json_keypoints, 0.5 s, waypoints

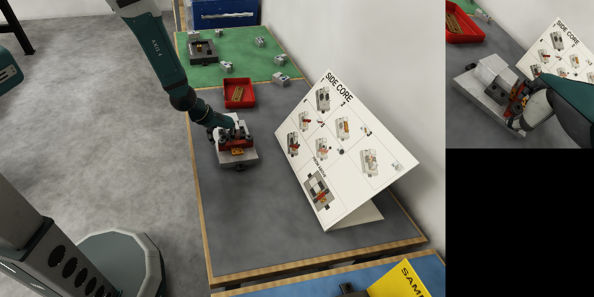R 360 -502 73, 3 2 -100, 44 -90 0, 29, tips 15 16 124, 15 77 125, 6 43 74. Base. Camera -272 -675 710, 67 18 -72, 26 -97 0
{"arm": {"points": [355.6, -504.0, 193.3, 348.9, -480.3, 73.3, 370.5, -524.0, 73.4], "thumb": [15.5, 16.5, 124.1], "index": [15.0, 77.3, 125.0], "middle": [6.1, 43.2, 74.1]}, "base": [0.0, 0.0, 0.000]}

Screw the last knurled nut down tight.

{"arm": {"points": [377.9, -480.8, 189.9, 339.9, -486.3, 73.6, 376.7, -519.0, 73.6], "thumb": [15.5, 16.4, 124.1], "index": [14.9, 77.4, 125.0], "middle": [6.1, 43.3, 74.2]}, "base": [0.0, 0.0, 0.001]}
